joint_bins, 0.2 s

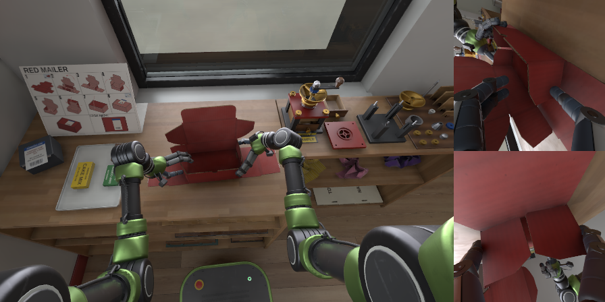R joints 5 8 88 41 -65 -167, 561 -94 41, -10 75 -66, -98 5 21, 126, tips 0 -80 142, 12 80 143, -12 90 136. L joints 4 4 102 16 -100 -71, 531 115 67, 28 -78 -56, -19 52 -83, 66, tips 0 42 145, 12 -41 146, -12 -41 147. Torso joints 627. Base. Camera 101 -6 819, 54 -6 -84, -10 -99 0

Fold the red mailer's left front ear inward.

128 128 128 128 128 128 255 128 128 128 128 128 128 128 128 128 116 134 119 131 128 115 134 128 128 128 128 128 128 128 128 128 128 128 128 128
